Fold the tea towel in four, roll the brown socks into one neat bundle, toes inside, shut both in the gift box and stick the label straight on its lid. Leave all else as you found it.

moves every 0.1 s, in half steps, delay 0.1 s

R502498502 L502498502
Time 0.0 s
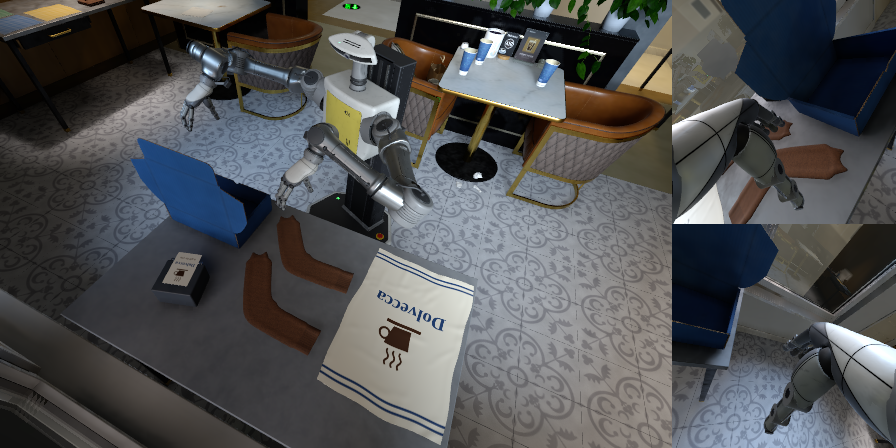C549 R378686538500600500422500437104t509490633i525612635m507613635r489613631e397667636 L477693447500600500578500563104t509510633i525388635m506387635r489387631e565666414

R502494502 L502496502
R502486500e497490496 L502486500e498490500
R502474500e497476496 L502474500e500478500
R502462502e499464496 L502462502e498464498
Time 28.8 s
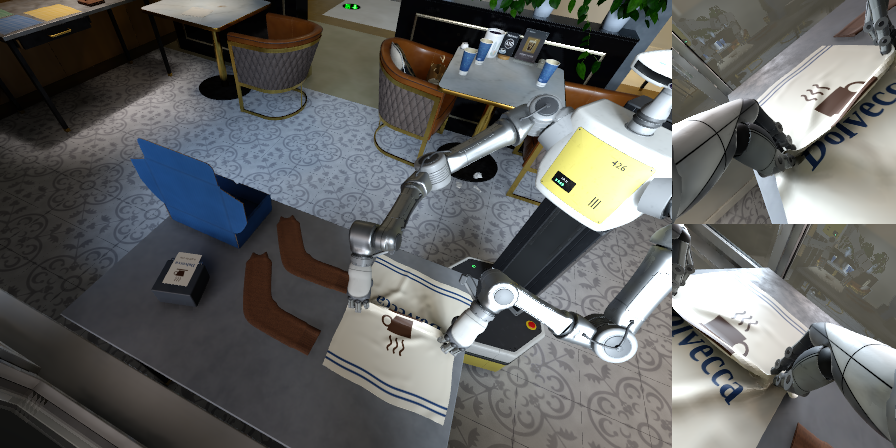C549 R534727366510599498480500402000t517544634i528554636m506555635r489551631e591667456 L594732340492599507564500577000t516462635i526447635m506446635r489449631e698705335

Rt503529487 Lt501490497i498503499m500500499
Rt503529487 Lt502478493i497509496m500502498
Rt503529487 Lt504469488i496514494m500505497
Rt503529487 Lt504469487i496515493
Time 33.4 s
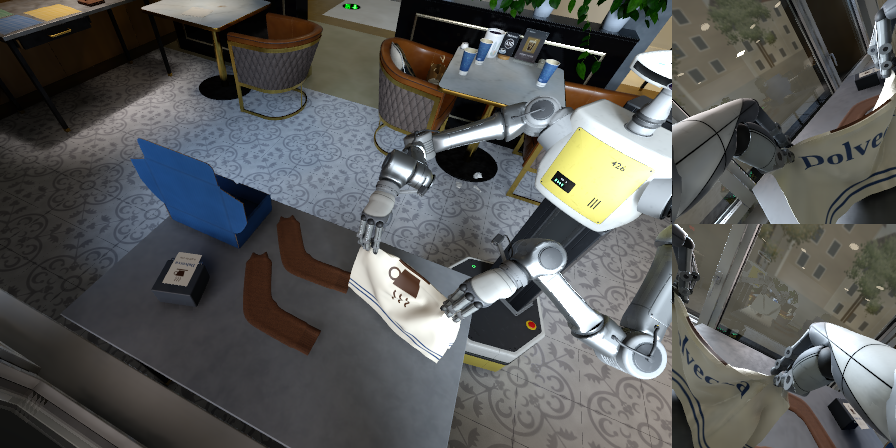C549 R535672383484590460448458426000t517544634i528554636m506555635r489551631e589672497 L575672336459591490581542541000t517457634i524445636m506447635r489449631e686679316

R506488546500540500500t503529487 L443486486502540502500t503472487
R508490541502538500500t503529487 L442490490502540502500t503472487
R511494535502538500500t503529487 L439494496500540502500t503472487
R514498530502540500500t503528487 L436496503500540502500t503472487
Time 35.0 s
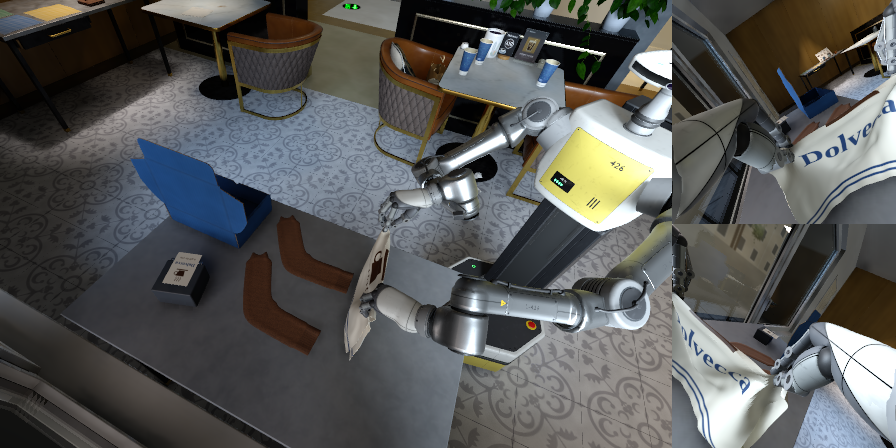C549 R551679402458590488410457499000t517544634i528554636m506555635r489551631e601693482 L535679339468590528580542458000t517457634i524444636m506447635r489449631e657648327

R559546486t503528487e527528492 L561544488t503472487
R561550488t503528487e527528494 L563548489t503472487
R563550487t503528487 L565550487t503472487
R567554487t503528487 L569554484t503472487
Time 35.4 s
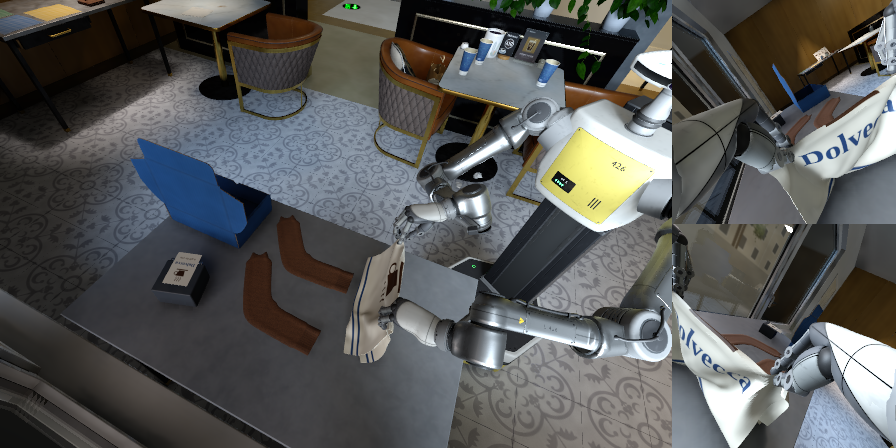C549 R564690399458590489410457500000t517544634i528554636m506555635r489551631e608699481 L548690336468590528580542458000t517457634i524444636m506447635r489449631e670659316

R569556484t503528487 L570554484t503472487e562540467
R570556484t503528487 L572556484t503472487
R567554485t503528487 L569554484t503472487
R563554487t503528487e559540488 L565554487t503472487
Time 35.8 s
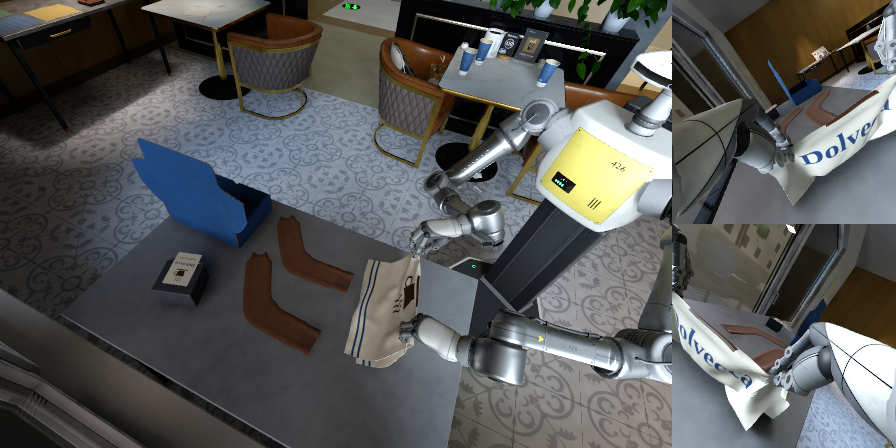C549 R578702396458590489410457499000t517544634i528554636m506555635r489551631e617707479 L562702332468590528580542458000t517457634i524444636m506447635r489449631e685668309

R559552488t503528487e579550485 L559552488t503472487
R557550488t503528487e581546487 L557550490t503472487
R555548488t503528487 L555546488t503472487
R553548491t503528487 L553546491t503472487
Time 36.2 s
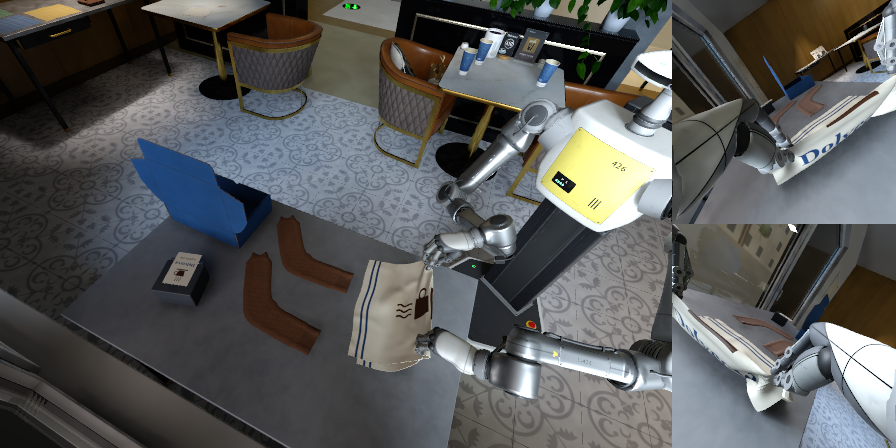C549 R590713393458590489409457499000t517544634i528554636m506555635r489551631e633716477 L575713329467590528580542458000t517457634i524444636m506447635r489449631e697674306

R551548491t503528487 L553548491t503472487
R551548491t503528487 L553548491t503472487
R553548491t503528487 L553546489t503472487
R553548489500500498500t503528487e532512498 L553546491t503472487
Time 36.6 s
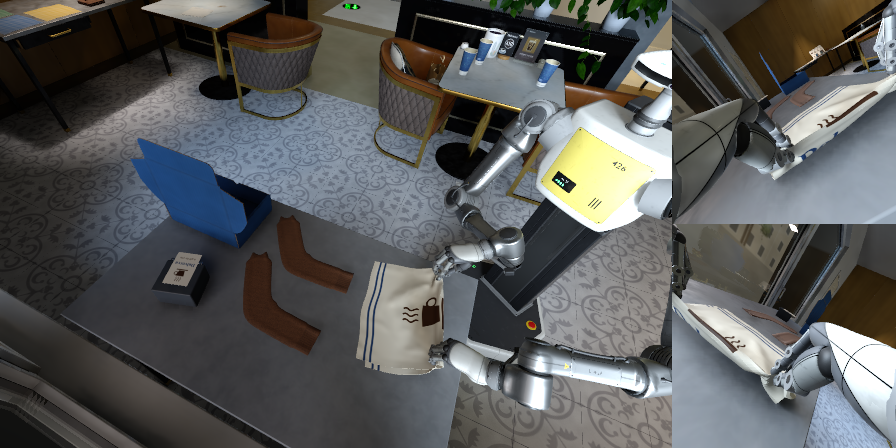C549 R602723390458590489410457499000t517544634i528554636m506555635r489551631e641720477 L586724326468590529580542458000t517457634i524444636m506447635r489449631e708680306

R537534493t503528487 L537532493t503472487
Rt503528487 L516512498t503472487
Rt503528487 Lt503472487
Rt503528487 Lt503472487
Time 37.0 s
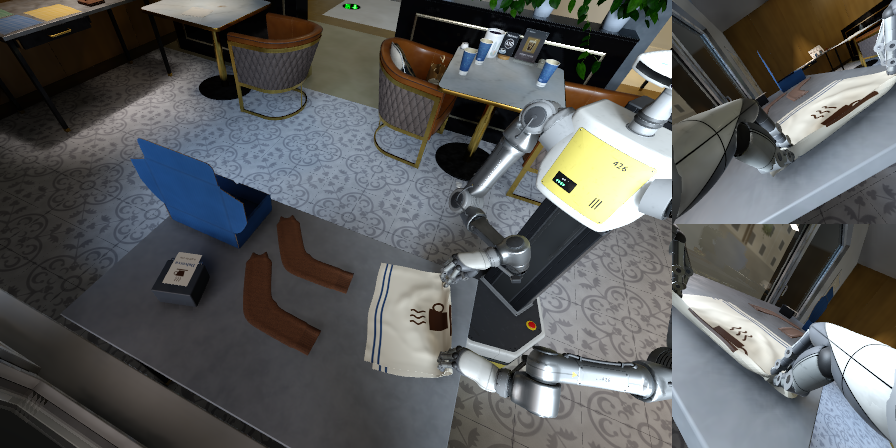C549 R606728389458590490409458499000t517544634i528554636m506555635r489551631e644721477 L591728325468590529580542458000t517457634i524444636m506447635r489449631e712682306

Rt503528487 Lt503472487
R502498502t503528487 Lt503472487
Rt503527488i492484493m500493497r500501501 Lt503474488i497518492m500507496r500499500
R502498502t501515493i495493496m500500498r500507501 L502498502t501485493i499508496m501499498r500493501
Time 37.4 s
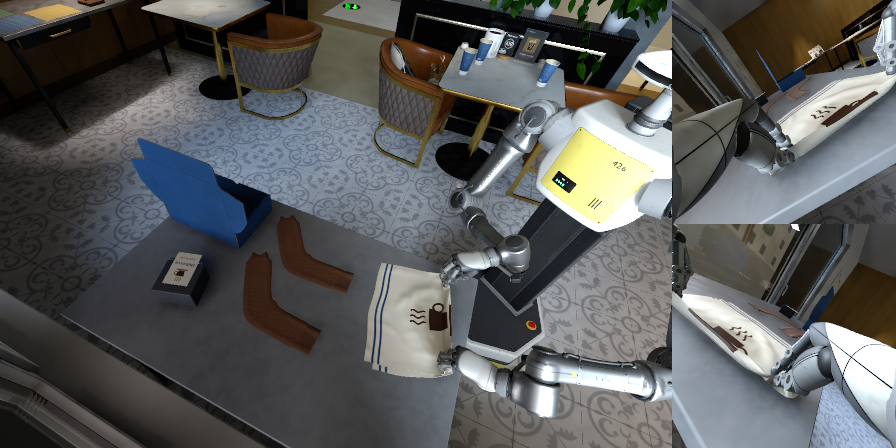C549 R606728389458590490409458499000t517544634i529553635m506555635r489551631e644721477 L591728325468590529580542458000t517457634i523444636m506447635r489449631e712682306

R505498503t499496498i496509500m500511500r500518502 Lt499504499i501492500m501488500r500483501
Rt498485500i496518500m500515500r500519500 L504498501t498514500i501485500m501486500r500481500
R504500501t497482501i498517499m500515501 Lt497517501i500484499m500485500
R504500501t498488501i499512500r500506499 L505498503t498511501m500491500r500493500
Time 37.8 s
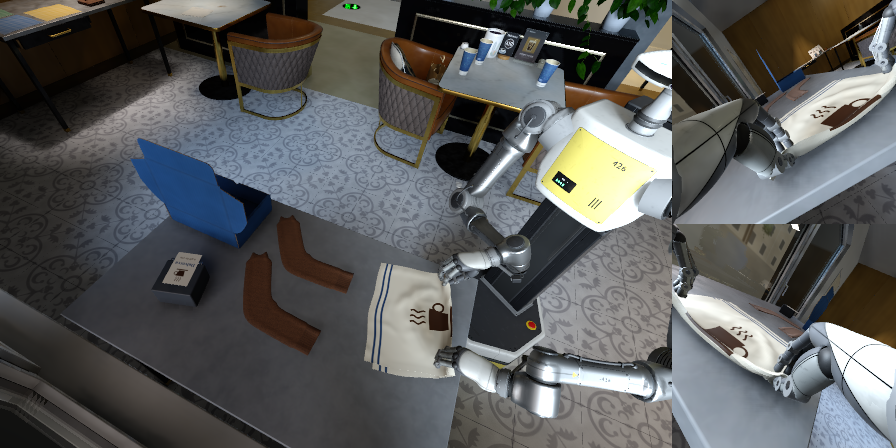C549 R607728389458590489409458499015t516535634i525566635m507568635r489570632e644721477 L591728325468590529580542458015t516465634i524433636m507434635r489431631e712682306

R504498501t499496500i500504500 L505498503i500496500m500495501
R504498501 L506498501r500499500
R506486499t500499500i500501500m500502500r500502500 L506486501t500502500i500499500m500498500r500498500
R510448497t499495500i500505500m500505500r500506500 L510448499500498500500t499505500i500495500m500495500r500495500
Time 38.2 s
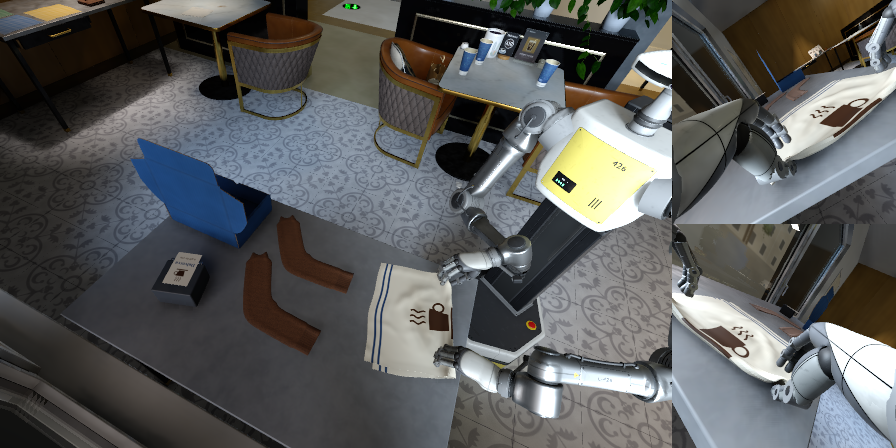C549 R608727388458590490409458499030t515528634i525573635m507574635r489574631e645721476 L592727325468590529580542458030t515472634i524426636m507427635r489426631e714681305

R512420486500496500500t500497500i500503500m500502500r500503500e484488456 L519420491500496498500t500502500i500499500m500498500r500498500e522456469
R513430460503488495500t499495500i500504500m500504500r500505500e478482442 L533428475499488494500t499503500i500497500m500496500r500496500
R509456434505480491500t499494500i500506500m500506500r500506500e479478434 L541454462501480490500t499505500i500495500m500494500r500494500
R508476412507472489500t499492500i500508500m500509500r500508500e483476434 L547476449500474488500t499509500i500491500m500491500r500491500
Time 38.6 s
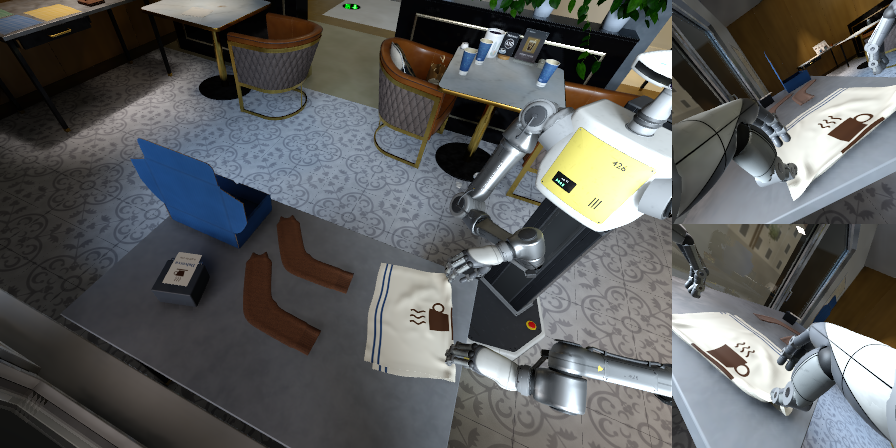C549 R610715382461591488408460493039t514523634i525578635m507578635r489579632e643719469 L597715321469591526584539463037t514476634i524423635m507422635r489422632e719674300

R506488400506468487500m500506500e483472434 L553488442500470486500
R506492396506468485500e483468434 L557494442500468484500
R506492396506468485500e475462435 L555492442500468484500
R506492396504466487500e455450438 L554492440500468486500
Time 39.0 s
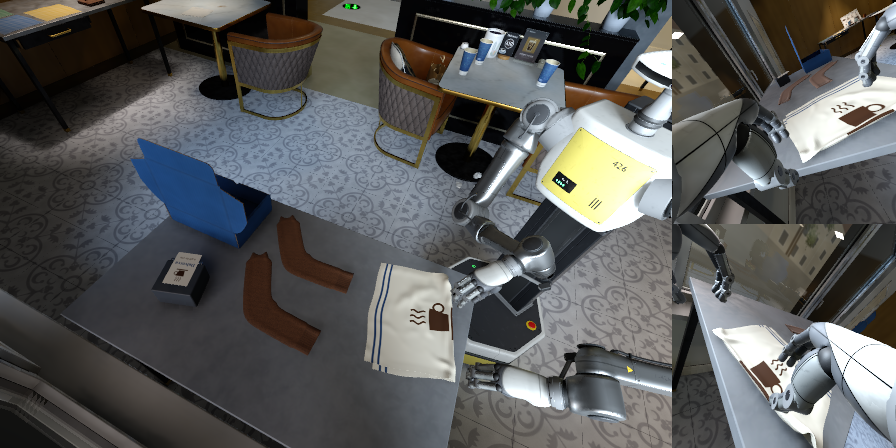C549 R612713357475596487410472468053t513516634i525585635m507586635r489586632e638711450 L610712306475595519595528486053t513484634i524415635m507414635r489414631e734667295

R506494396504466485500e435434440 L554494438500468486500
R506494396504466485500e427420441 L554494440500468484500
R506492396504468485500e437414438 L554492440498468484500
R506492396504468485500e451412436 L555494442498468484500
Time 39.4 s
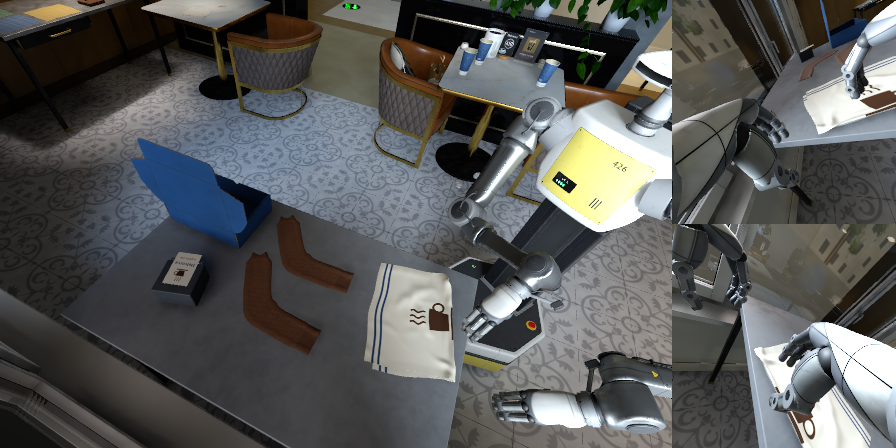C549 R614712337486598487417482448053t513516634i525585635m507586635r489586632e627700441 L620712293480597515598519507053t513484634i524415635m507414635r489414631e742664294

R506492396504466485500e459408435 L554492440500468484500
R506492394504466485500e462394431 L556492438500468484500
R506492394504468483500e474382427 L554492440500468484500
R506490394504468483500e497378420 L554494440500468482500
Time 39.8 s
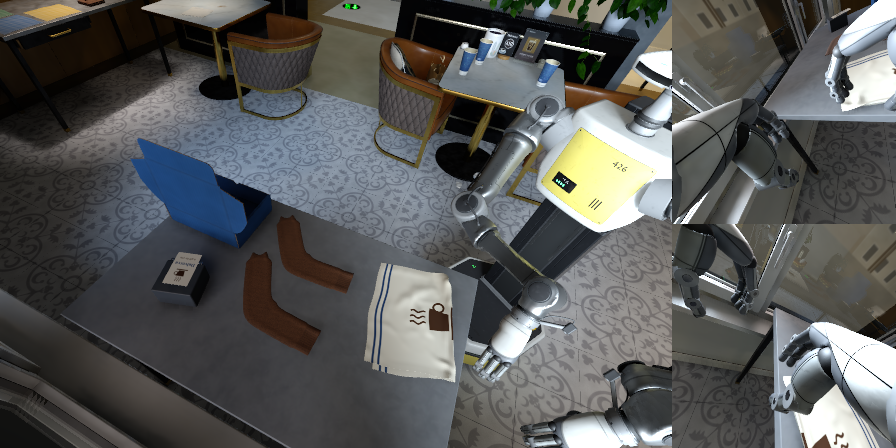C549 R616711311501600492432495426053t513516634i525585635m507586635r489586632e617673422 L634710278490599511594506533053t513484634i524415635m507414635r489414631e751658293

R502490409502472486500e522396424 L547494447498472484500
R499490450499484492500e520440455 L526494472
L509494495
hold
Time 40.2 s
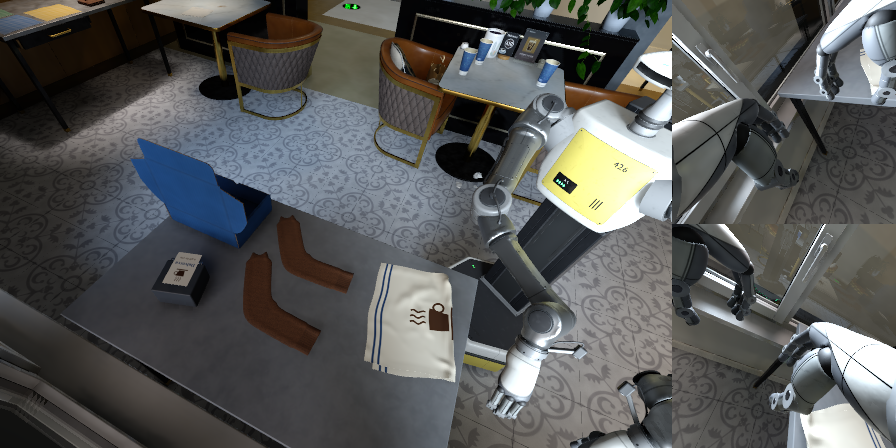C549 R617710298509600495443501418053t513516634i525585635m507586635r489586632e620658412 L641710270495599509589500545053t513484634i524415635m507414635r489414631e753655293

L499496504500500500500
R500498502
hold
B501496502
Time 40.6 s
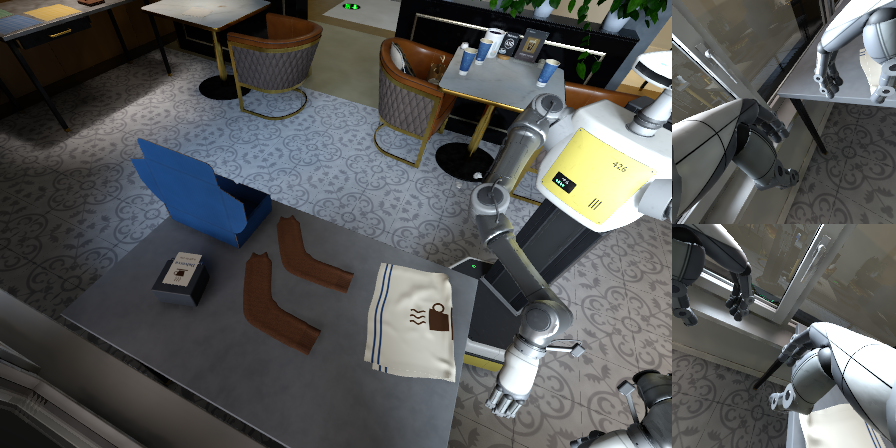C549 R616710298509599494442500418053t513516634i525585635m507586635r489586632e619659412 L640710270495599510589500545053t513484634i524415635m507414635r489414631e753655293

B502490505
B503484507
B504479510
B505473513
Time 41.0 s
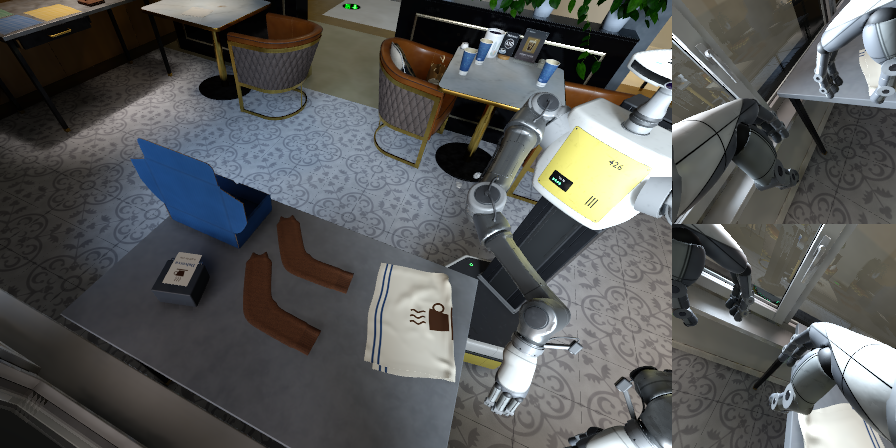C549 R615710301509599494444500417053t513516634i525585635m507586635r489586632e616659415 L640710273495599509588500547053t513484634i524415635m507414635r489414631e752655298

B507467515
B508461518
B509456521
B510452522
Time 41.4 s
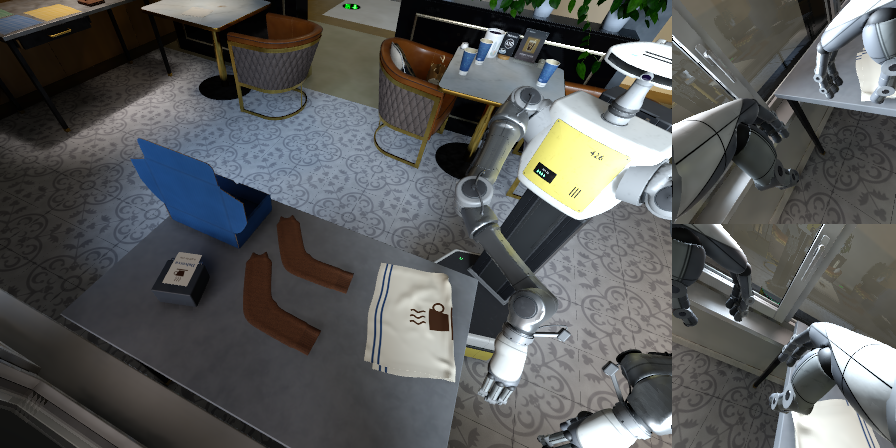C549 R612710308509599495449500414053t513516634i525585635m507586635r489586632e607659422 L638710281495599509586500551053t513484634i524415635m507414635r489414631e749655313

B511448524
B512443527
B513439528
B514436529
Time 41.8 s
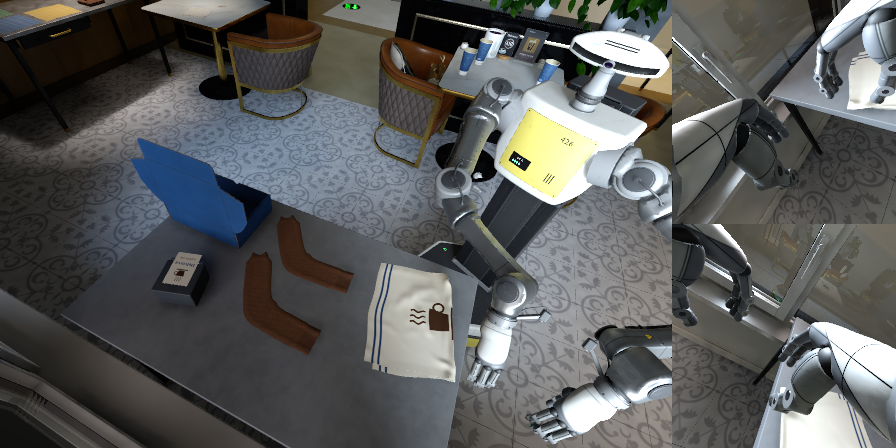C549 R607710318509599496455500410053t513516634i525585635m507586635r489586632e592659431 L635710294494599509582500558053t513484634i524415635m507414635r489414631e743655333

B515434531
B515432533
B515429533
B516428533
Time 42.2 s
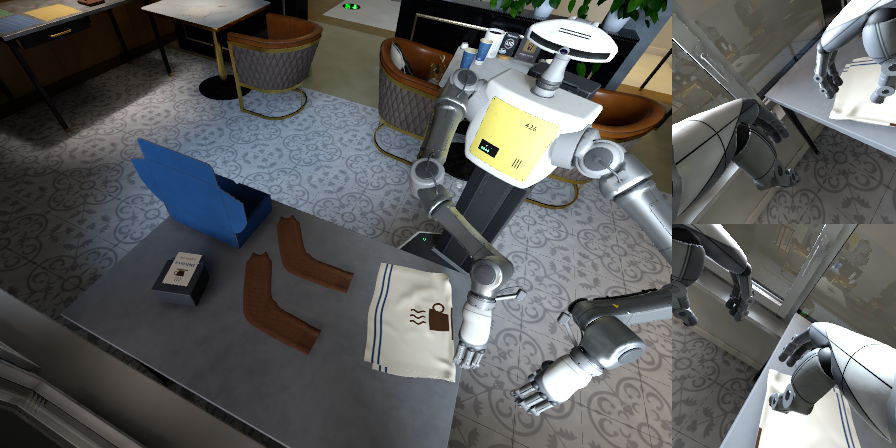C549 R599710329510599497464500407053t513516634i525585635m507586635r489586632e574659440 L629710308493599508576500565053t513484634i524415635m507414635r489414631e733655357

B516428534
B516428534
B516427534
B516427534
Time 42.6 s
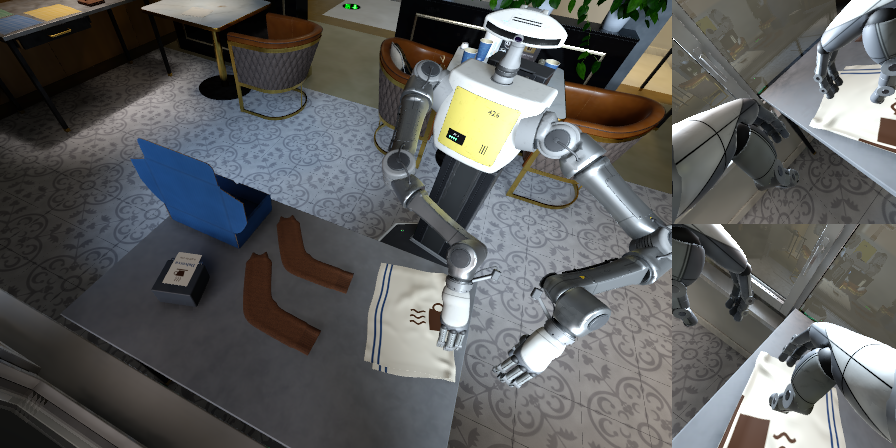C549 R589710340510599498474500403053t513516634i525585635m507586635r489586632e553659448 L622710322492599507569500573053t513484634i524415635m507414635r489414631e720655382

B516430533
B515431532
B515433532
B514436531
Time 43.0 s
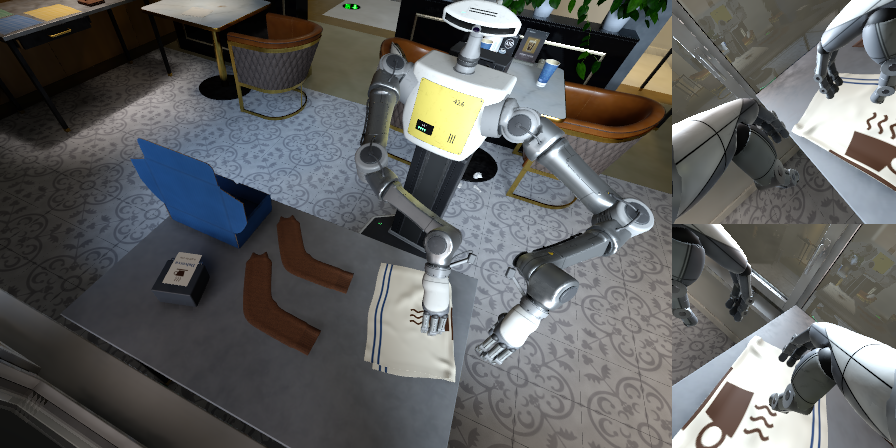C549 R579710350510599499484500401053t513516634i525585635m507586635r489586632e533659454 L613710335492599507561500579053t513484634i524415635m507414635r489414631e705655405

B513440528
B512443526
B511447525
B510451523
